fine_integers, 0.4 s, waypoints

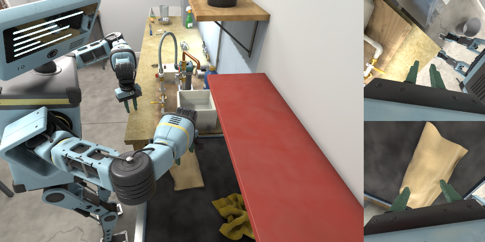R 461 -313 55, -1 0 -100, -90 -43 1, 76. L 327 25 100, -1 -1 -100, -99 -12 1, 28. Base. Camera 223 -810 746, 30 68 -67, 91 -41 0
46052,-31337,5500,26497,-16778,-47,7640,32686,2505,10043,23491,-20722,13,2823,0,0,0

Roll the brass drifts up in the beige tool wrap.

46010,-31419,5308,28707,-12582,-83,7640,32715,2490,10032,23490,-20719,10,2823,-2,1,2
